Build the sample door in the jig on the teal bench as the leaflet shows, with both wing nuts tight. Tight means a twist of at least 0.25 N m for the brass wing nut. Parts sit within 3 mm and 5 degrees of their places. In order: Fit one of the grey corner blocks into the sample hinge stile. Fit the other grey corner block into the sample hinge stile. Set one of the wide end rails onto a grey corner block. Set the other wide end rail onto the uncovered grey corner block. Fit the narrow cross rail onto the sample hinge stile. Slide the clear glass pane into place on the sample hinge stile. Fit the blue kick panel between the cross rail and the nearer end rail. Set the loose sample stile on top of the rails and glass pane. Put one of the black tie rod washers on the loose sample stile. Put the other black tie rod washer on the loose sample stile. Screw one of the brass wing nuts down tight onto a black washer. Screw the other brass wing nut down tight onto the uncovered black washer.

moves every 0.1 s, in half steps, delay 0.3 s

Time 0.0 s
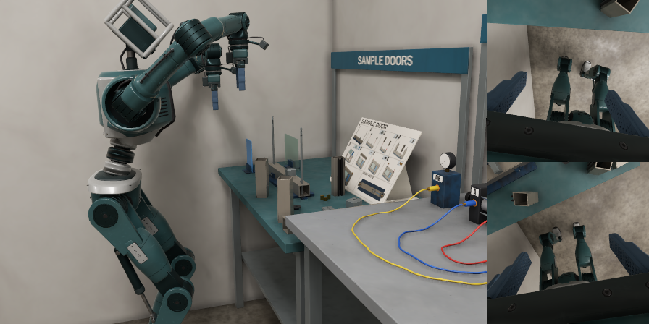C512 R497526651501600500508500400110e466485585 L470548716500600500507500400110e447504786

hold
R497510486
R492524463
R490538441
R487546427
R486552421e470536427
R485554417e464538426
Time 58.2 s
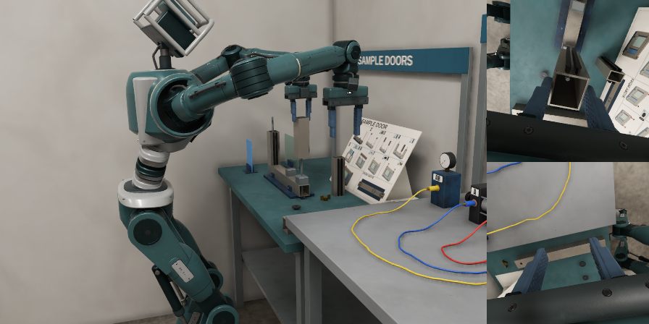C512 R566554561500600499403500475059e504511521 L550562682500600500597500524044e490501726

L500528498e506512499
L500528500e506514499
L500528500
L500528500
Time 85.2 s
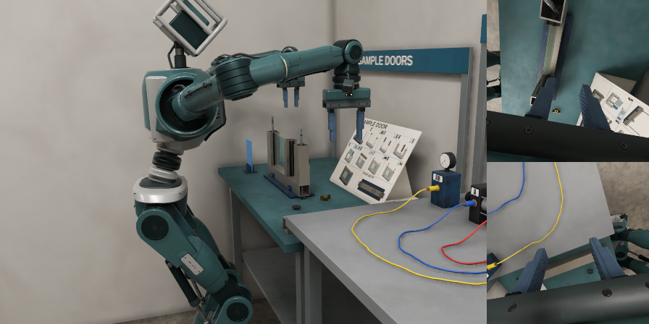C512 R564554546500600499400500492059e495511515 L548554746500600499597500524035e477511764

B493465499
B494467499
B495471499
B495474499
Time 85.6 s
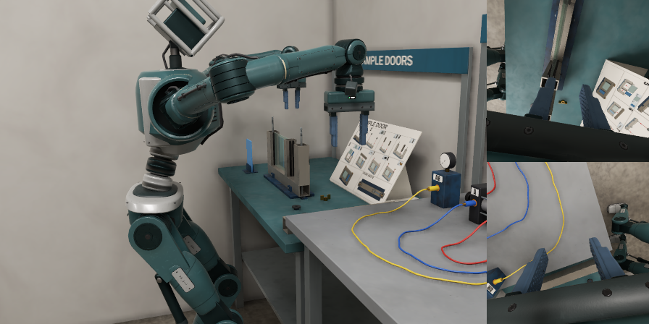C512 R562554529500600500400500493059e493511499 L547554729500600499597500524035e475511748

B496479500
B497484500
B498489500
hold
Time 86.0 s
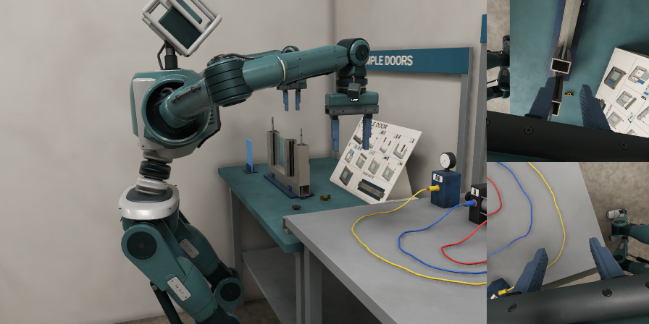C512 R560554514500600500400500493059e492511486 L545554714500600499597500523035e474511735

hold
hold
hold
hold
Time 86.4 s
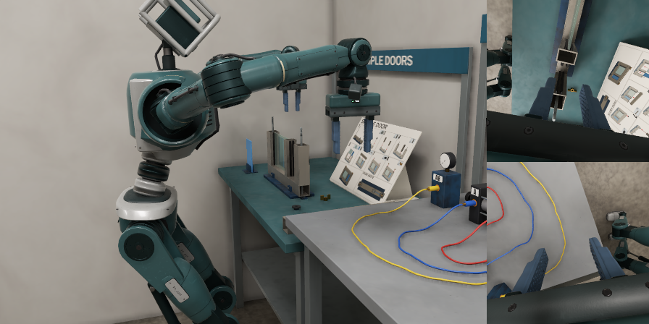C512 R559554509500600500400500493059e491511481 L545554709500600500597500523035e474511730

L485500528
L468500560
L454500583
L450500592
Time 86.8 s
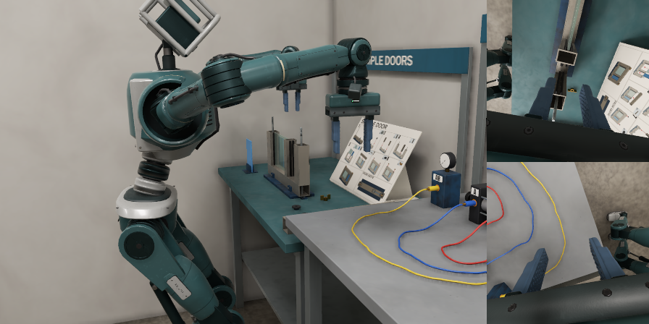C512 R559554509500600499400500493059e491511481 L545554710500600499597500523035e474511730

L449500597
L449502598
L449500598
L447502597
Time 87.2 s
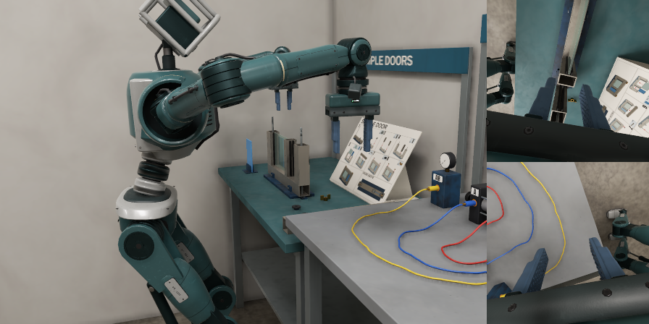C512 R559554509500600500400500493059e491511481 L537554725500600499597500523035e464516734

L447504597
L449510597
L451522596
L452536592
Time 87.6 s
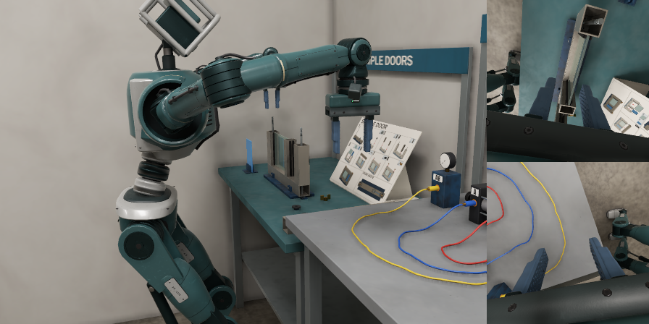C512 R559554509500600500400500493059e491511481 L527554743500600499597500523035e455522737

L455552587
L458564580
L462572573
L463578569
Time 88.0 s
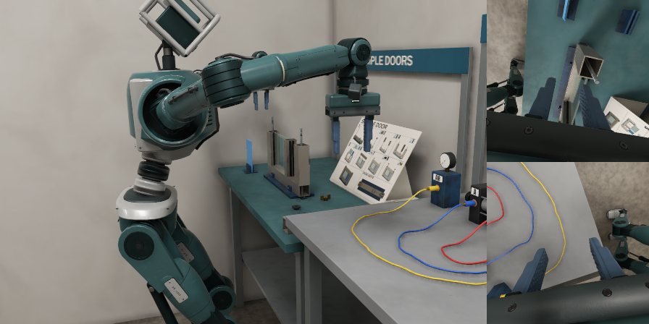C512 R559554509500600500400500493059e491511481 L516558765500600499597500523035e450526738

L466578564
L469570558502500500500
L477552546
L484534532
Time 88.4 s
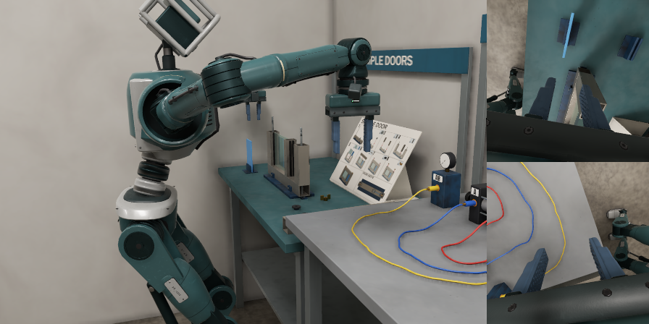C512 R559554509500600500400500493059e491511481 L508571779500600499597500523035e448529738

L493516516
hold
L500500500
hold
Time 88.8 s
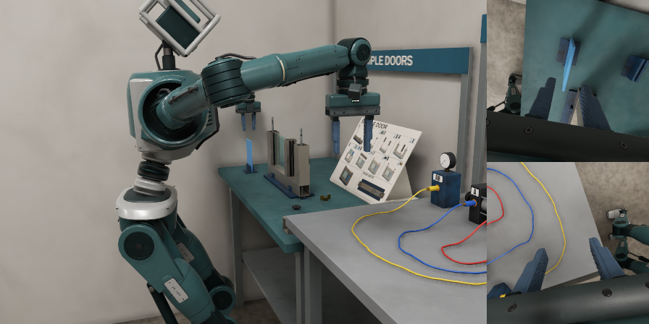C512 R559554509500600499400500493059e491511481 L502585791500600499597500523035e450529738

L500502500
L500520500
L500538500500498500500
L500544500
L500538500
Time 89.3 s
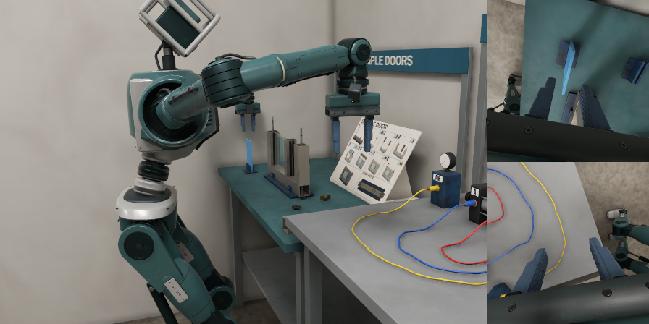C512 R559554509500600499400500493059e491511481 L502586792500600499597500523035e450529738

L500536500
L500536500
L500536500
L500534500
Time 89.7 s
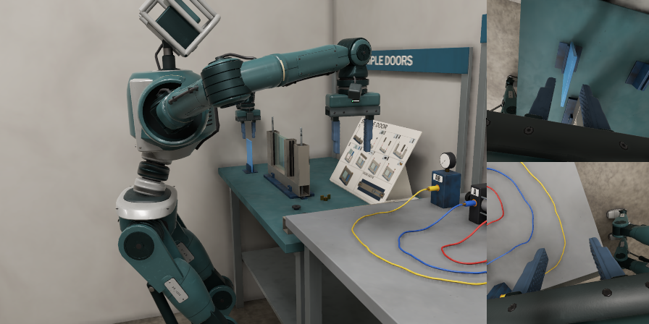C512 R559554509500600499400500493059e491511481 L502594791500600499597500524035e451530738

L500526500
L500516500
hold
L500502500
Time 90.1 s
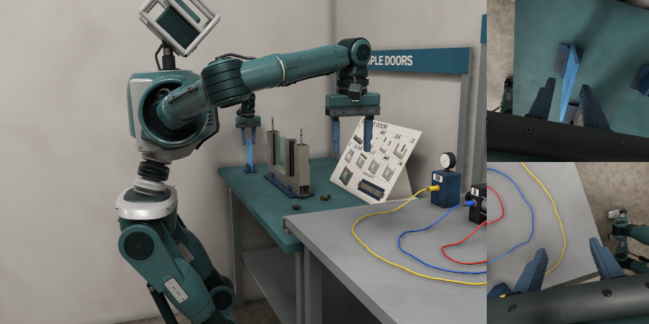C512 R559554509500600499400500493059e491511481 L502601791500600499597500524035e452531738

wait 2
L500500500502500500465
hold
L500500500500500500500
hold
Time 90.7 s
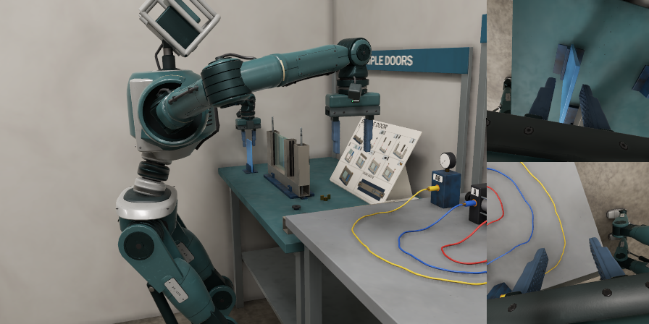C512 R559554509500600499400500493059e491511481 L502603791500600499597500524035e453531738

hold
hold
hold
hold
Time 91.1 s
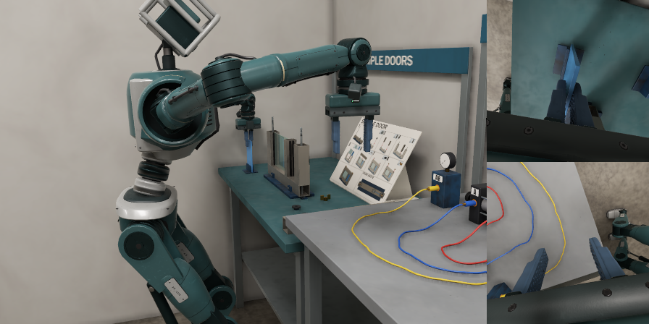C512 R559554509500600499400500493059e491511481 L502603791500600500597500524005e453531738

L500484500
L500454498
L504424491
L508408482498500500500
L516406468
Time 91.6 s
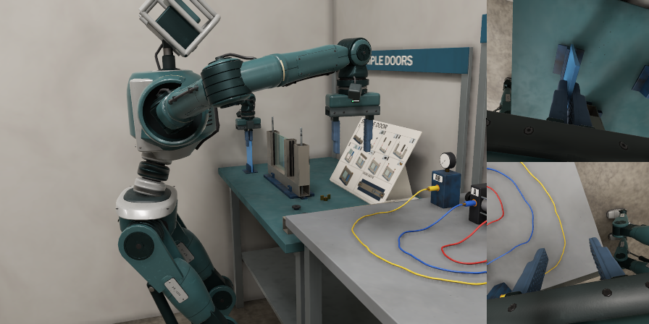C512 R559554509500600499400500493059e491511481 L502602791500600500597500524005e452531738

L523408454
L529412443
L530414439
L530416439
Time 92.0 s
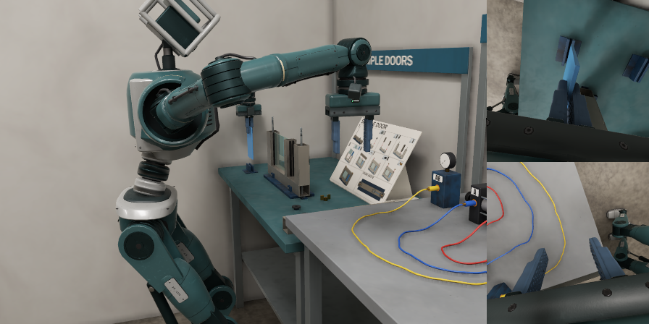C512 R559554509500600499400500493059e491511481 L504585788500600499597500524005e448530738

L532418436
L534424430
L537432425
L540444418
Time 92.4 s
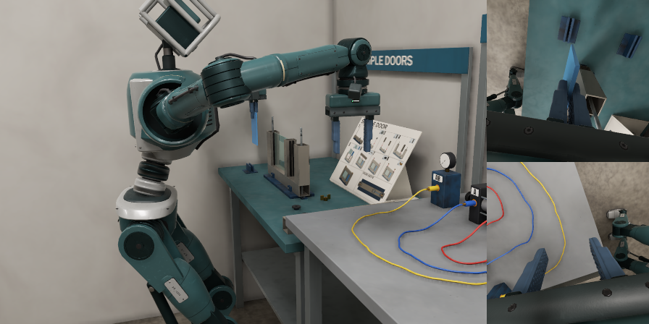C512 R559554509500600499400500493059e491511481 L509568777500600500597500524005e447529738

L541456414e523476495
L544468407
L545480405
L547494402
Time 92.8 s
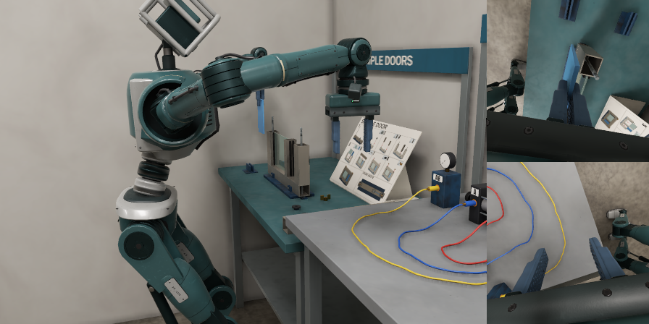C512 R559554509500600499400500493059e491511481 L516553762500600500597500524005e452525737

L547498402
L547500402
L547500402
L547500404e546472484
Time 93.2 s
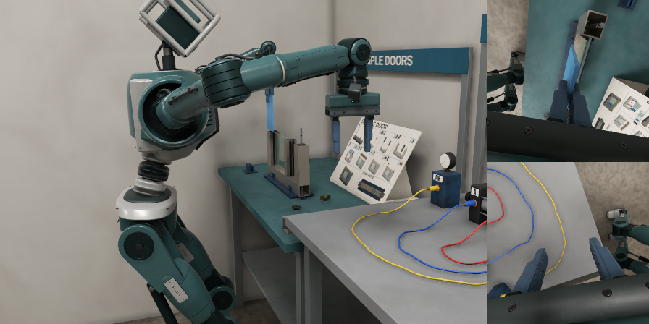C512 R559554509500600499400500493059e491511481 L526547740500600500597500524005e457521736

L547500404e551466479
L546498407500500500500
L542498409
L534498426
